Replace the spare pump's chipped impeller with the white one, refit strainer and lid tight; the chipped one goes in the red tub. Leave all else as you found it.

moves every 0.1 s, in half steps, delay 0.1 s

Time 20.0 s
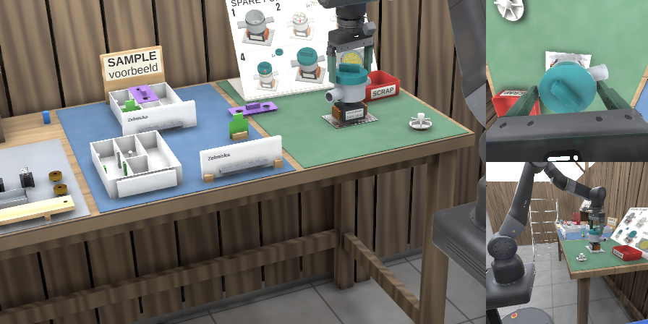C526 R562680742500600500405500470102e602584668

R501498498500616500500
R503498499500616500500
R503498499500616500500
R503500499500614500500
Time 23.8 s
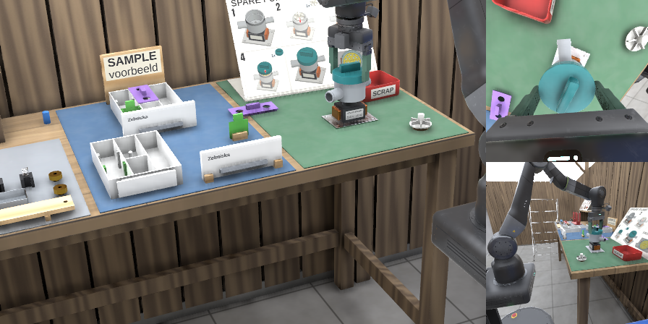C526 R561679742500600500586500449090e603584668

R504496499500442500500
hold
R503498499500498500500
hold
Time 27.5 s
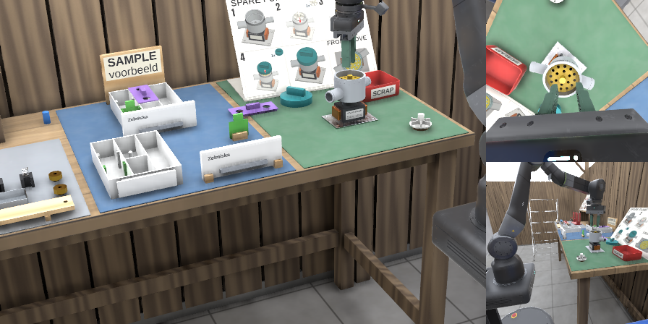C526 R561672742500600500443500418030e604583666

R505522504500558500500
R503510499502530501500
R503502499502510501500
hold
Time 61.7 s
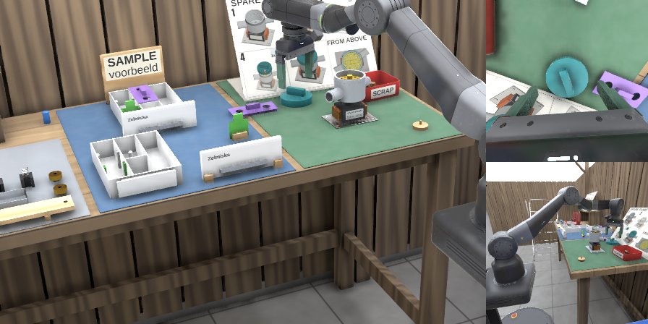C526 R528696778500600500430500429103e575624699

R503542499
R500548500
R500544500
R503534499
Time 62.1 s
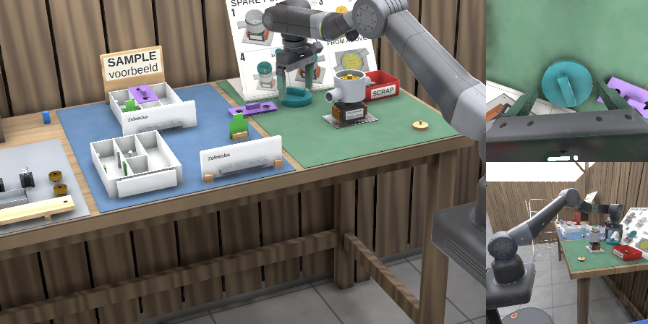C526 R528706778500600500430500429103e574627700

R503518499
R503504499
hold
hold
hold
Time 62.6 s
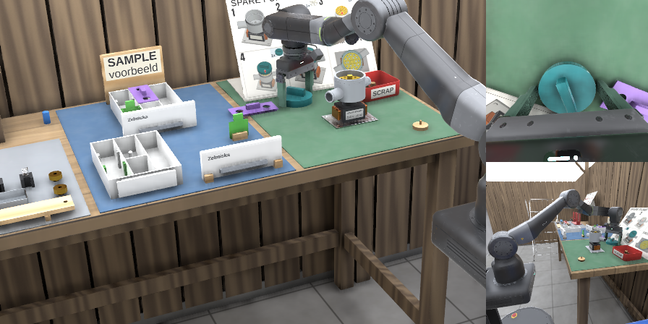C526 R528709778500600500430500429103e573627700

R503498499500500500460
R503498499500500500460
R503498499500500500460
R503498499500500500460
R501496498500500500490
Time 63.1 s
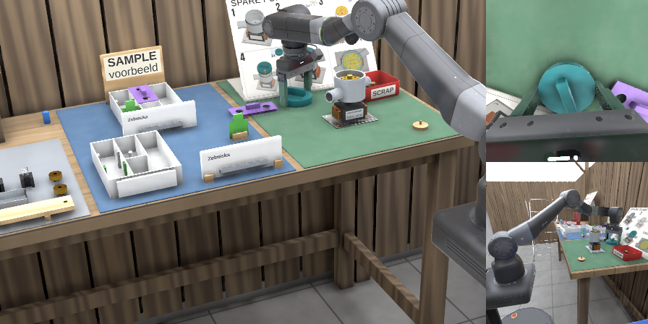C526 R528709778500600500430500429090e573628701

R501486498500500500490
R503472499500500500490
R503456499
R505444497500494500500
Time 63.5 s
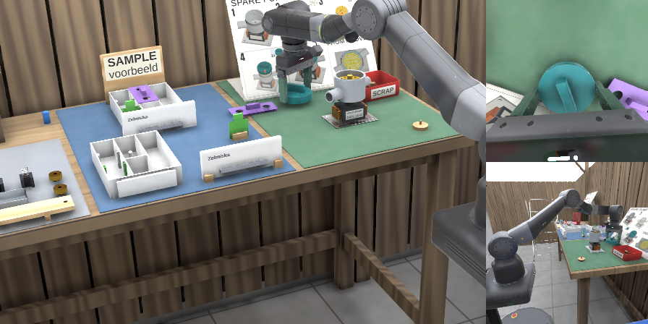C526 R528704778500600500430500429090e574626700

R509428490500464500500
R519414479500430500500
R538410459500408500500
R553414443500396500500
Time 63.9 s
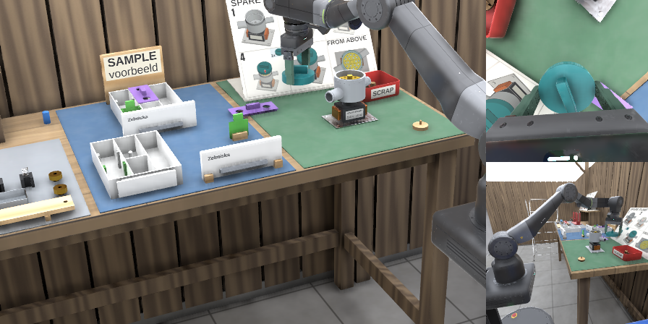C526 R532687774500600500468500405090e579615694

R566424430500392500500
R572434424500392500500
R576444419498392499500
R576454417498392499500
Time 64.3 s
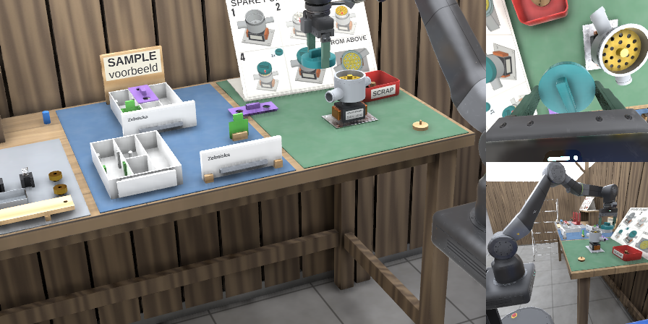C526 R547673758500600500547500412090e592594679

R573472420500400500500
R566490430500412500500
R547516452501428498500
R525534472501446498500
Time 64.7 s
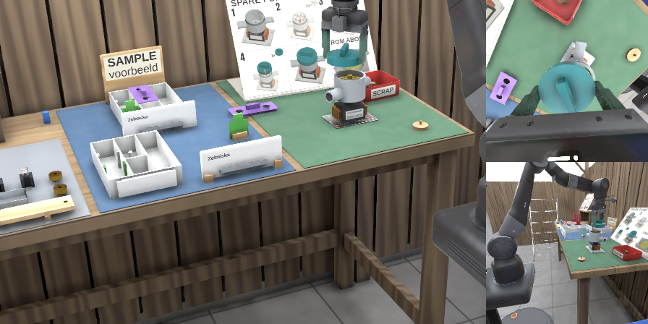C526 R560671744500600500591501459090e603583667

R511534487498470499500
R504520495500490500500
R503508499
hold
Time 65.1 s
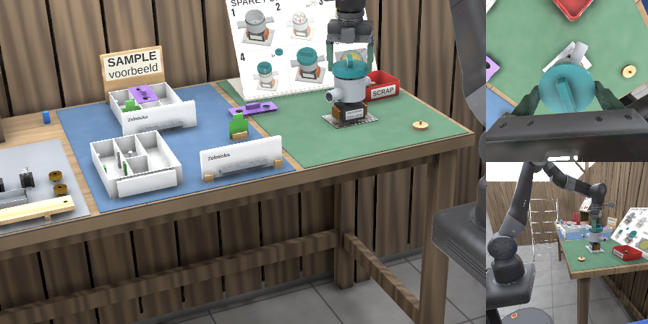C526 R561676743500600500596500472090e603583667

R501498498
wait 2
R503500499
R503502499
R501504498
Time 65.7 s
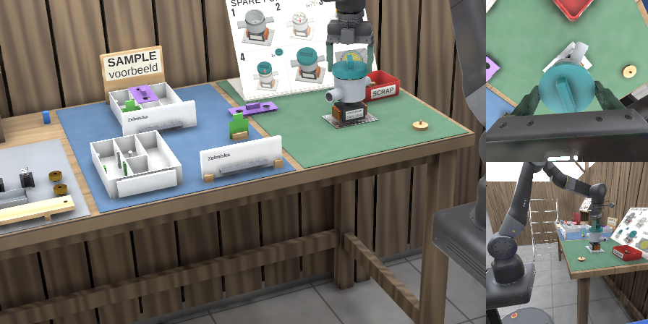C526 R561677743500600500596500472090e603584667

R501506498
R503506499
R503506499
R503508499
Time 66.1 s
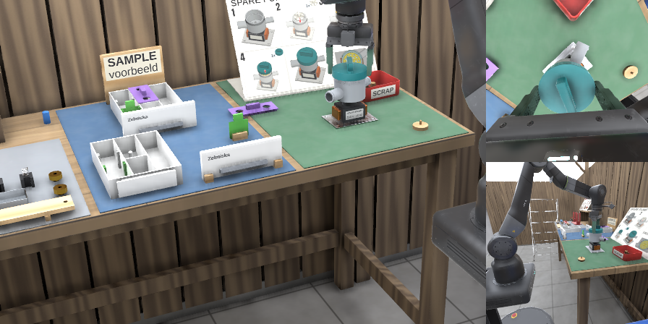C526 R561678743500600500596500472090e603584668

R501508498
R501508498
R501506498
hold
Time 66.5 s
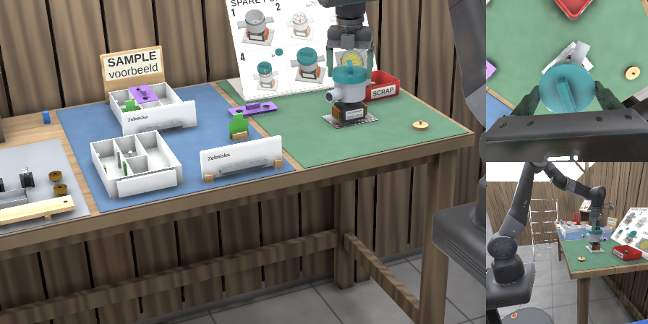C526 R561680742500600500596500472090e602584668

R502502501
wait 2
R500502500500546500500
R500502500500596500500
R502502501500616500500
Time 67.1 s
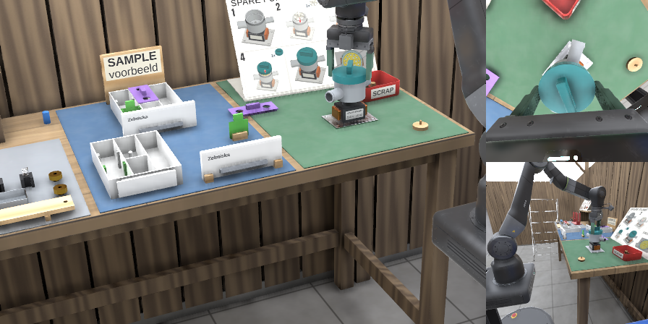C526 R561680742500600500581500442090e602584668

R502502501500616500500
R502502501500616500500
R502502501500616500500
R502502501500618500500
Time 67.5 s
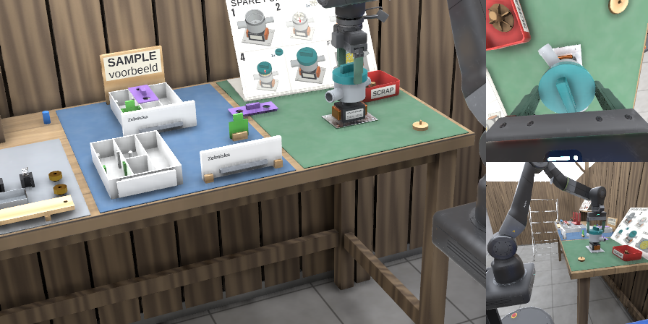C526 R561680742500600500509500400090e602584668

R502502501500618500500
R502502501500616500500
R503502499500616500500
R503502499500618500500
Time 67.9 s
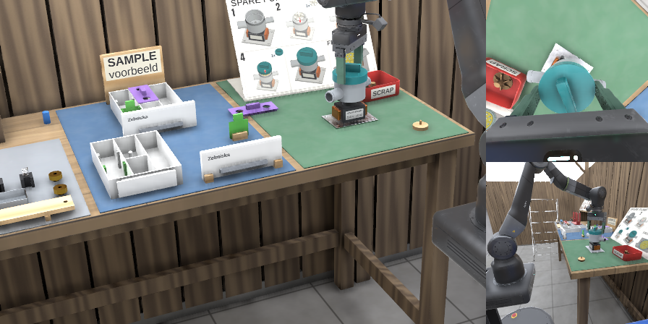C526 R561680743500600500430500429090e602584668

R503502499500618500500
R503502499500616500500
R503502499500616500500
R503502499500618500500
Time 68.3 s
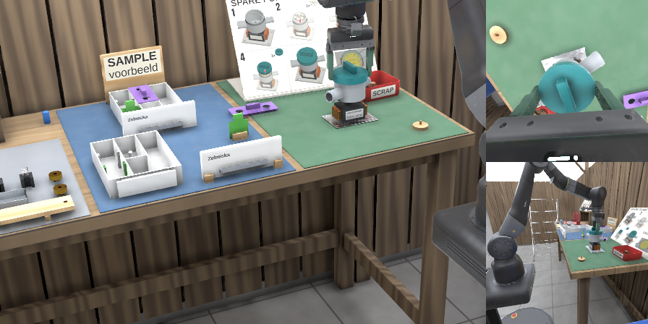C526 R561680743500600500400500507090e602584668

R503502499500618500500
R501502498500616500500
R501502498500616500500
R501502498500618500500
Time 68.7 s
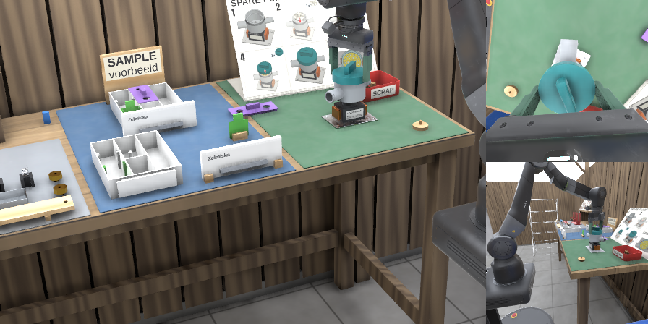C526 R562680743500600500441500580090e602584668

R501502498500610500500
R501502498500568500500
R501502498500526500500
hold
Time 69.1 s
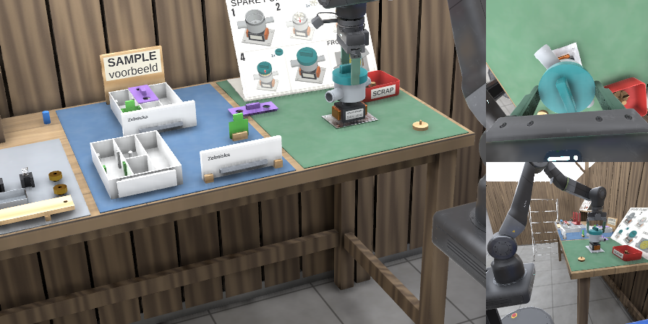C526 R562680743500600500489500599090e602584668

hold
R501498498
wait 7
R501498498500500500512
hold
hold
hold
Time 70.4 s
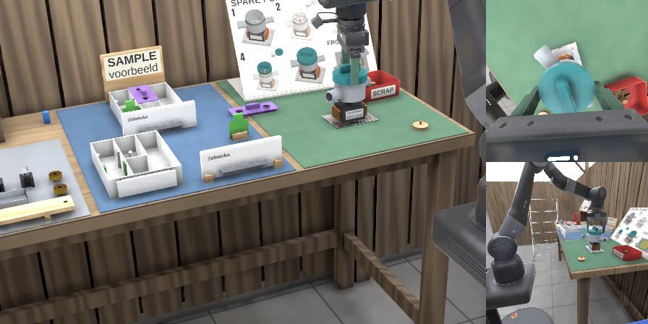C526 R561680743500600500489500599100e602584668

hold
R503500499500470500500
R503500499500424500500
R503500499500394500500
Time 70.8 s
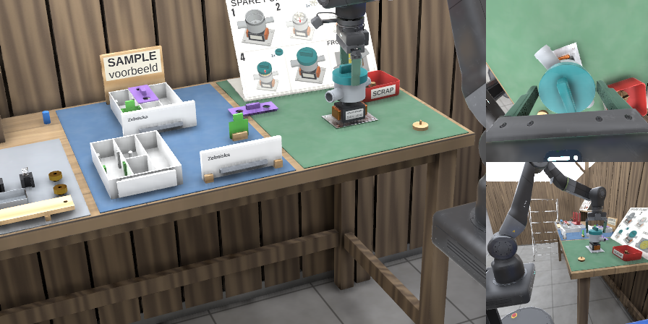C526 R561680743500600500473500596102e602584668

R503500499500386500500
R500500500500386500500
R500498500500386500500
R501498498500384500500
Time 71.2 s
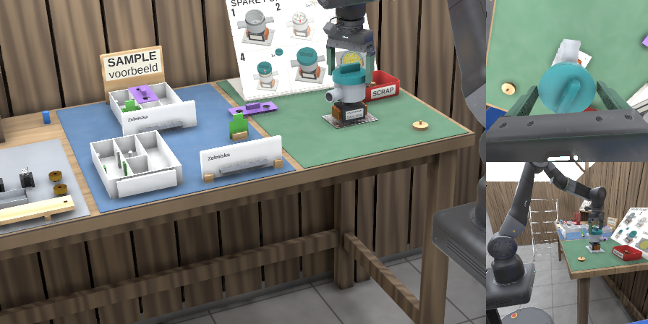C526 R561681743500600500410500543102e602584668

R503498499500384500500
R503498499500384500500
R503498499500386500500
R501498498500386500500
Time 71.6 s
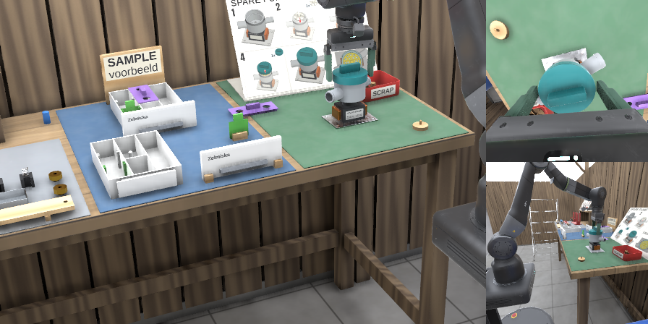C526 R561681743500600500409500459102e602584668

R501498498500384500500
R501500498500384500500
R503500499500386500500
R503498499500386500500
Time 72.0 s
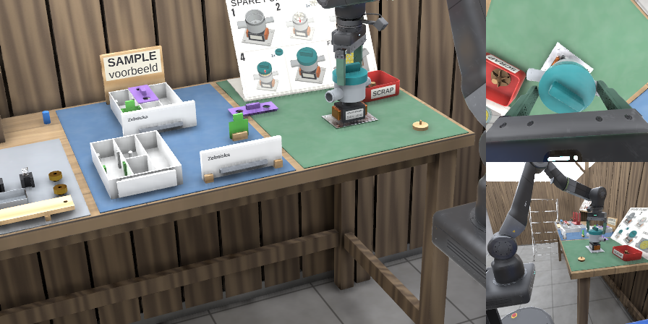C526 R561681743500600500472500404102e602585669

R503498499500384500500
R501498498502384501500
R501498498501386503500
R501498498500386500500
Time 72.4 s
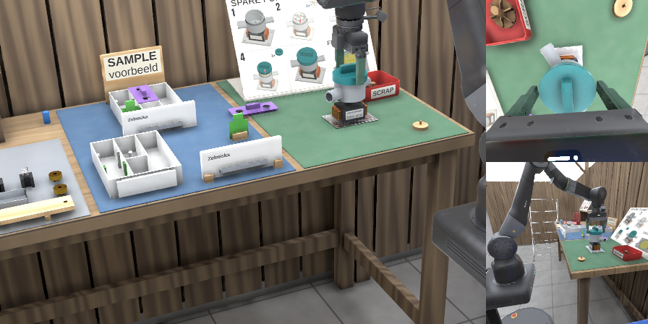C526 R561681743500600500554500416102e602584668

R503500499500386500500
R503500499500414500500
R503498499500460500500
hold
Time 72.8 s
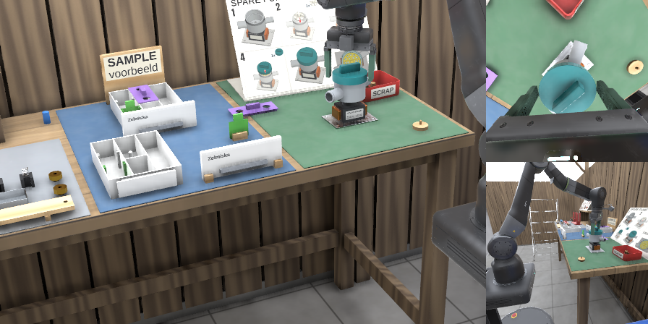C526 R561681743500600500596500471102e602584668

hold
R501498498500502500460
R501498498500500500460
R503498499500500500460
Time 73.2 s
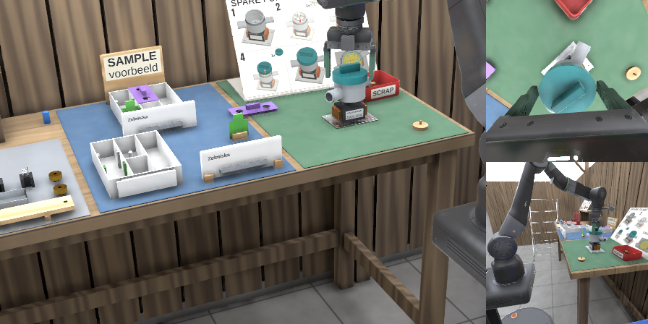C526 R561681743500600500596500472098e602584668

R500498500501500503460
R500498500501500503490
R500498500502530501490
R500498500502578501490
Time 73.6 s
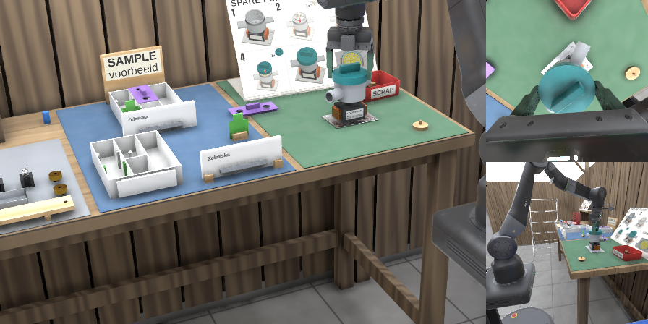C526 R561681743501600500595499470090e602585668

R500500500501608503500
R500500500502616501500
R500500500502616501500
R500500500502616501500
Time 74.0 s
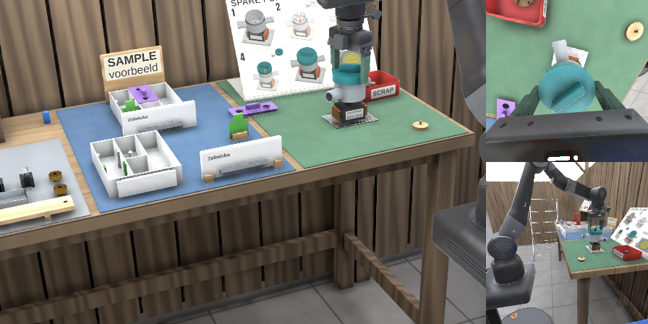C526 R561681743501600500547499412090e602585669

R500500500502616501500
R500500500502616501500
R500500500502616501500
R500500500502618501500
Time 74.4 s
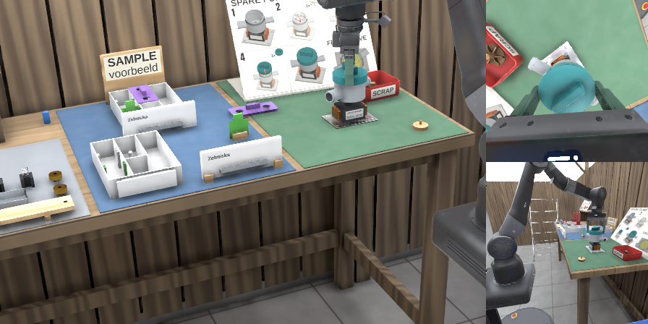C526 R561681742500600499463499407090e602585669

R500500500502618501500
R502498501500616500500
R502498501500616500500
R502498501501616498500
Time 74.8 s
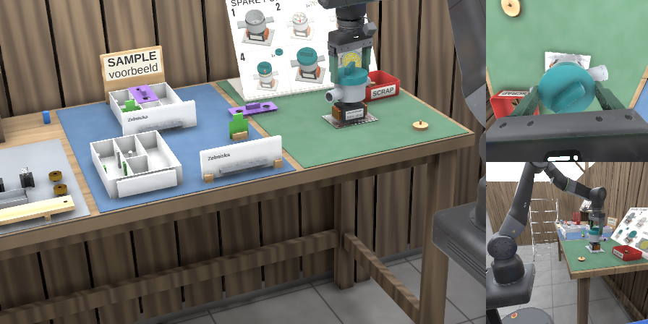C526 R561681742500600499405499468090e602584668

R502500501501616498500
R502500501501618498500
R502500501501618498500
R502500501500616500500
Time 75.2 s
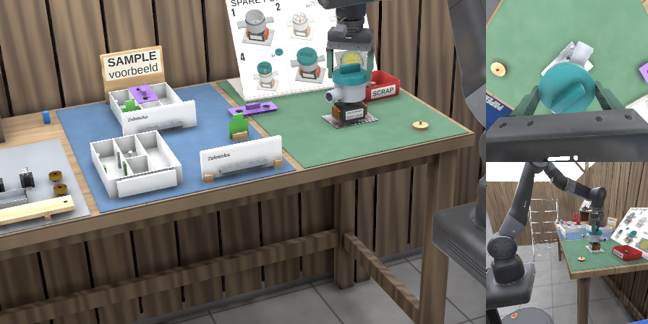C526 R561681742499600500415500552090e602584668

R502500501498616499500
R503500499498614499500
R503498499498586499500
R503498499498540499500
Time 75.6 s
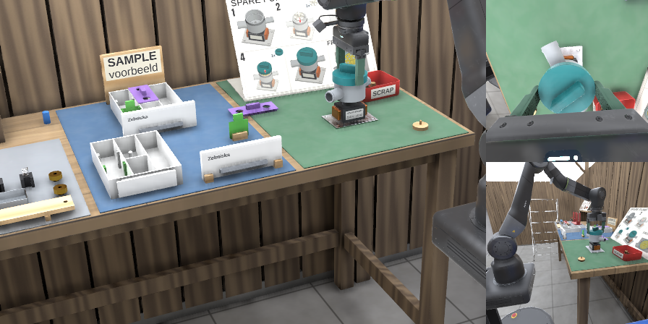C526 R561681743500600500481499598090e602584668

hold
hold
R503498499500500500500
hold
hold
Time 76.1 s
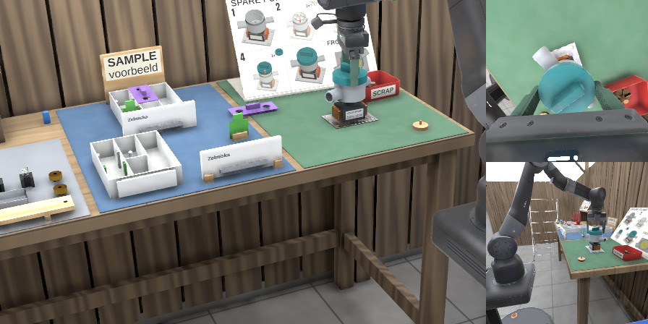C526 R561681743500600500491499600090e602584668

hold
hold
hold
hold
hold
R503498499500500500512
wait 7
R501498498500498500500
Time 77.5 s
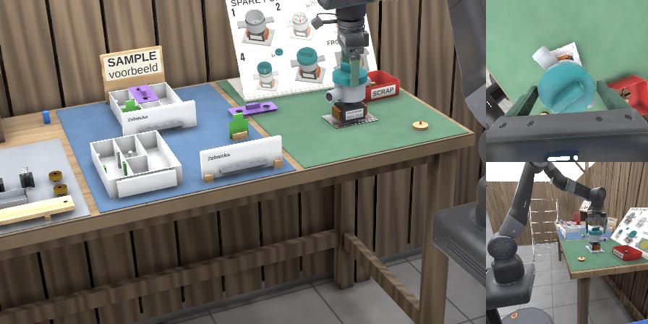C526 R561681743500600500491500600102e602584668

R501498498500464500500
R501500498500418500500
R503500499500392500500
R503498499500386500500
